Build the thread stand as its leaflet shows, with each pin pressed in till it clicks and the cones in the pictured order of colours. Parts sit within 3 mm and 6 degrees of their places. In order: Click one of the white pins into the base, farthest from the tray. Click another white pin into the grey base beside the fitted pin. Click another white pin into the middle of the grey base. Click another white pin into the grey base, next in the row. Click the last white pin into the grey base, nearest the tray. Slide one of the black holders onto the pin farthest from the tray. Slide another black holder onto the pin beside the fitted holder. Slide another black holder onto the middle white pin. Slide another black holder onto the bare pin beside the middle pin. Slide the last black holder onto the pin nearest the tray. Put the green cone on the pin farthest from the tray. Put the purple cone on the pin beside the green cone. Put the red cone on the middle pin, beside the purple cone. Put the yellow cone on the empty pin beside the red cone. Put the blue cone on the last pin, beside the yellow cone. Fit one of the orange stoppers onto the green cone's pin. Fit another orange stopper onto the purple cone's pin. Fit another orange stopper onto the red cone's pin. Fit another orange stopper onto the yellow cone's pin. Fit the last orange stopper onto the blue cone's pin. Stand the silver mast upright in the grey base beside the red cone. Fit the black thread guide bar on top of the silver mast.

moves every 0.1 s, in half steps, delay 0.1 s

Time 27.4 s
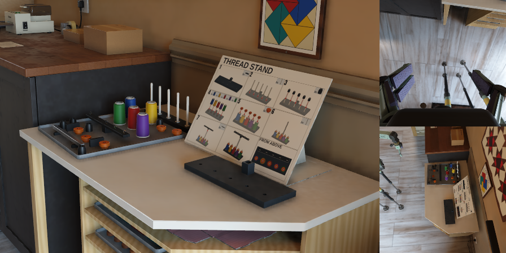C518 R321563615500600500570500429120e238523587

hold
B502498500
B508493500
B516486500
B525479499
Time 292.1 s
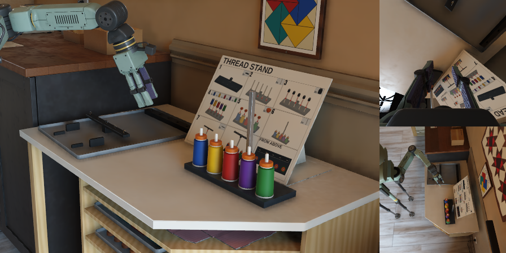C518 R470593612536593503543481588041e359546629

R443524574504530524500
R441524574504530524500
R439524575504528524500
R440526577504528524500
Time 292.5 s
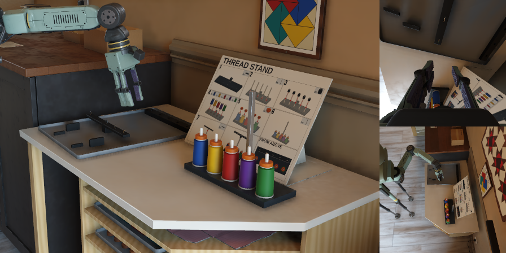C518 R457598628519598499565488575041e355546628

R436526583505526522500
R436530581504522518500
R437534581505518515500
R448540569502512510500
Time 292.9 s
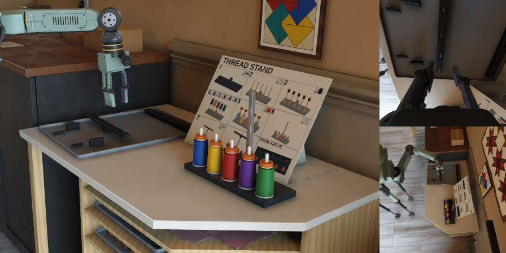C518 R443605646504600499579498562041e352547627

R463548549502506505500
R478550529502504504500
R492542512
R499526503
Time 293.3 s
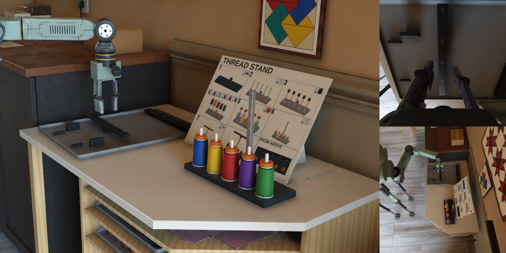C518 R436615655500600499582501558041e350551627

R500512500
hold
hold
hold
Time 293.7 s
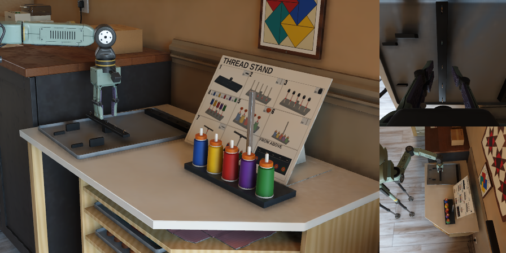C518 R436617655500600500582500558041e350552627

hold
R499514498
R497532499
R498542501
R498540501
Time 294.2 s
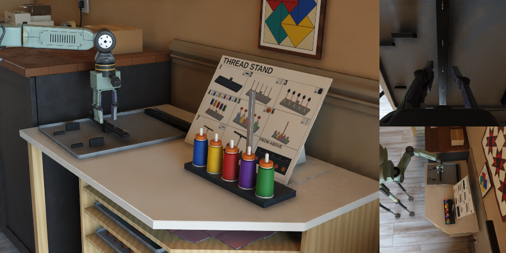C518 R435623655500600500582500558041e350555627

R500534500
R500524500
R500514500
hold
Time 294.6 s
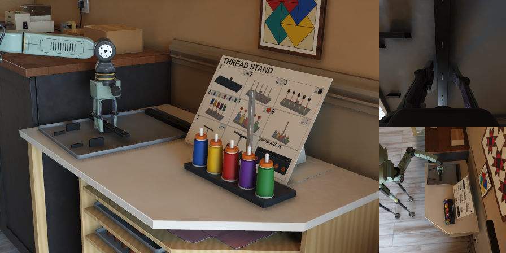C518 R435629655500600500582500558041e350557627

hold
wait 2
R500500500500500500460
R500500500500500500460
R500500500500500500460
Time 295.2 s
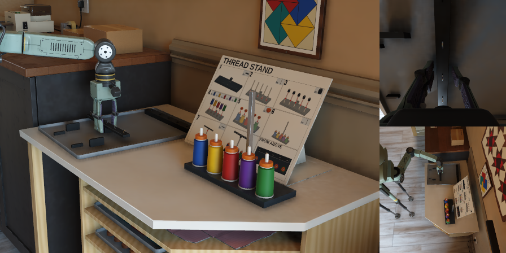C518 R435629655500600500582500558035e350557627

hold
hold
hold
hold
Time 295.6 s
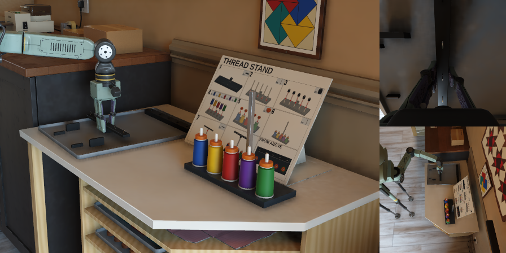C518 R435629655500600500582500558023e350557627

hold
R502488499
R503466497
R517446484e505482502
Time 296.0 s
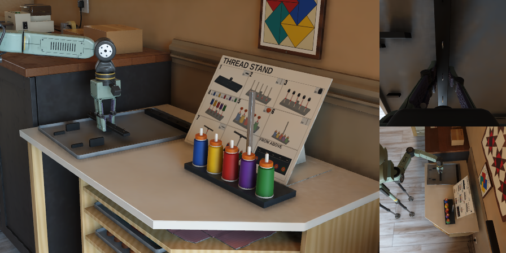C518 R436625655500600500582500558023e350556627

R537434466e525474506
R554440450
R564448438500498500500
R571452433
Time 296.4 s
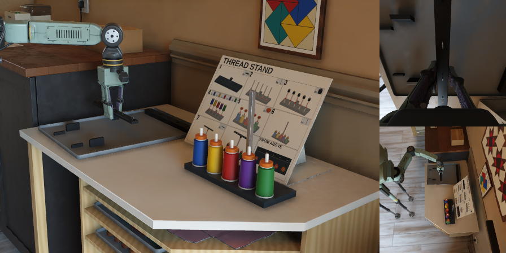C518 R446612645500600500581500558023e357550629

R572458431
R574460430
R571462433500498500500
R571460433
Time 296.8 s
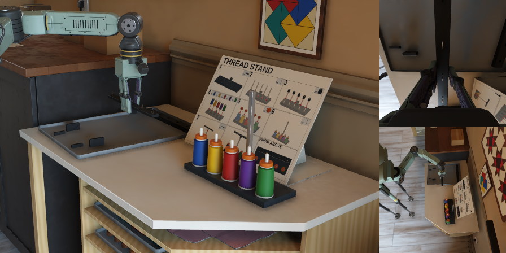C518 R462603630500600501581500559023e372544631

R572458431
R570458431
R569460434500498500500
R573460432
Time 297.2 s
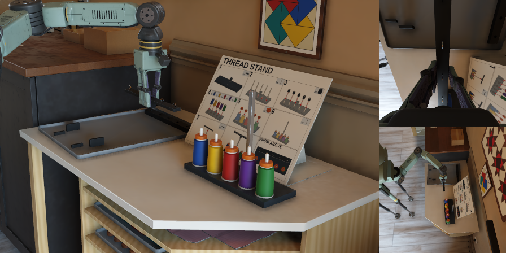C518 R478594615500600501580500560023e389538629

R572460431
R569460434499500498500
R570460431499498498500
R572458431
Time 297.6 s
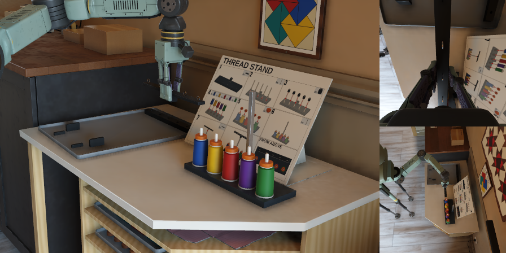C518 R494585600500600500579500561023e408533623

R569460434
R569460434
R572460431499498498500
R572460431
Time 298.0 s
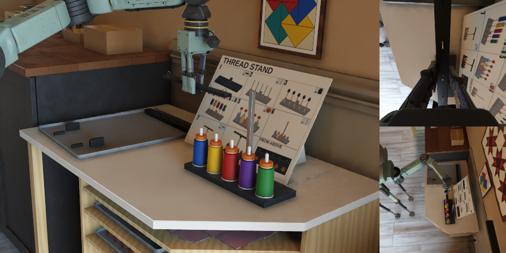C518 R510576585500600500579500561023e425529613

R572458431
R569460434
R569460434
R562466442
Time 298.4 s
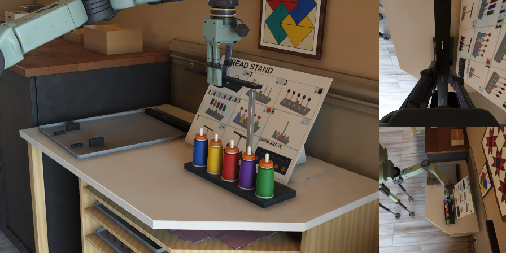C518 R526567570499600500579501562023e442526597

R554470450
R542476462
R529484472
R518490486
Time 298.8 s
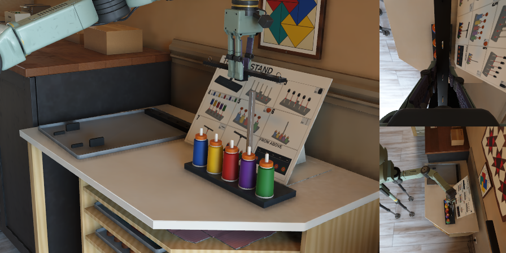C518 R535562561500600500579500562023e451524583

hold
R500500500500498500500
hold
R500500500500500500500
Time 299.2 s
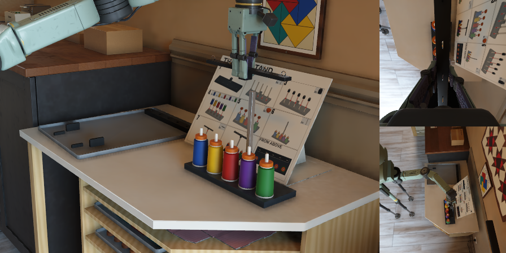C518 R536561560500600500578500562023e452524582

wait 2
R510508509
R521518517
R522522521
R521520517
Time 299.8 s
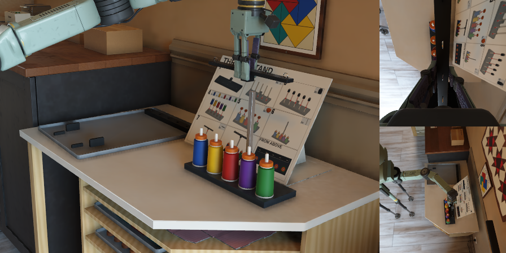C518 R539564562500600500578500562023e454526580

R515518513
R509516505
R503516503
R501518502
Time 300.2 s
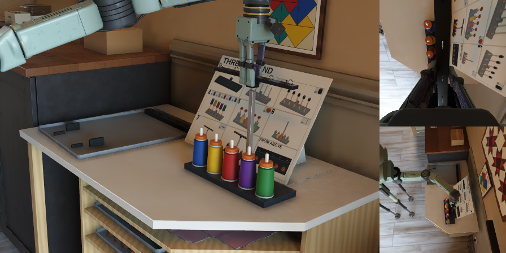C518 R542568565500600500578500562023e455528579

R500522500
R500526500
R500526500
R500522500
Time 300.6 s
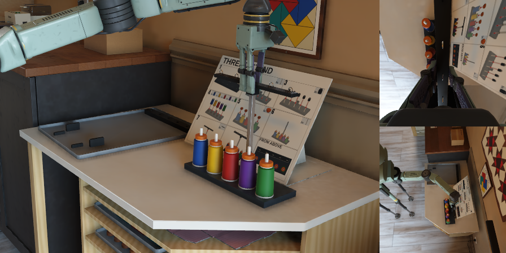C518 R542573565500600500578500562023e455531581

R500514500
hold
hold
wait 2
R500504500500502500526
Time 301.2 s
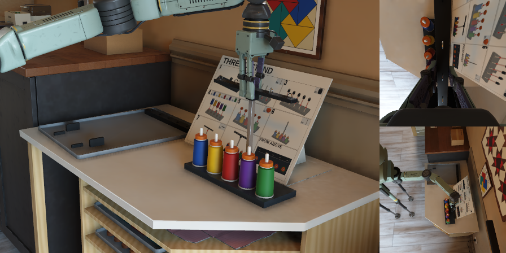C518 R542575565500600500578500562023e455531582

hold
R500504500500500500500
hold
hold
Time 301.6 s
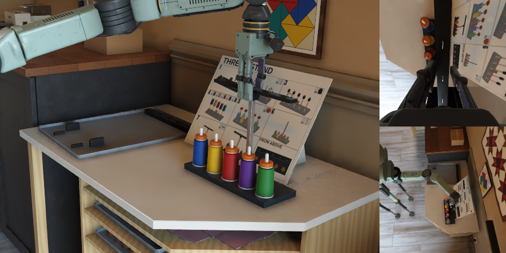C518 R542576565500600500579500562043e455532582

hold
hold
hold
R500488500
R500466500
